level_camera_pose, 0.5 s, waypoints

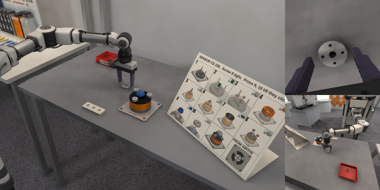R -83 660 1084, 0 100 0, -84 0 55, 66. Base. Camera 693, 0 57 82, 100 0 0
R479665521500600500416500555066 B500500500

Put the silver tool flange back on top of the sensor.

R479670521
